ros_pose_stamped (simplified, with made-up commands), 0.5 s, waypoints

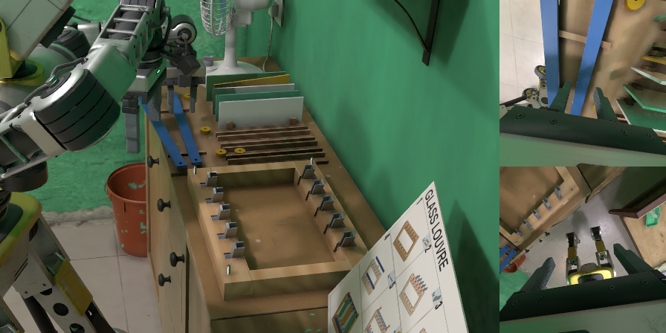R 278 -24 326, 0 0 -100, 0 -100 0, 110. L 179 604 60, -1 0 -100, 91 40 -1, 43. Base. Camera 638 -1161 941, -13 86 -50, 98 18 5
right_pose: {position: {x: 0.2780, y: -0.0243, z: 0.3259}, orientation: {x: 1.000, y: 0.000, z: 0.000, w: 0.000}}
right_gripper: {position: 0.1100}
left_pose: {position: {x: 0.1787, y: 0.6041, z: 0.0602}, orientation: {x: -0.546, y: -0.838, z: 0.003, w: 0.003}}
left_gripper: {position: 0.0428}
base: {forward: 0.0000, left: 0.0000, turn_left: 0.000}

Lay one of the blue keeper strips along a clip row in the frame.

right_pose: {position: {x: 0.2783, y: -0.0242, z: 0.3262}, orientation: {x: 1.000, y: 0.000, z: 0.000, w: 0.000}}
left_pose: {position: {x: 0.1786, y: 0.6039, z: 0.0324}, orientation: {x: -0.545, y: -0.838, z: 0.002, w: 0.002}}
base: {forward: -0.0001, left: -0.0002, turn_left: 0.000}
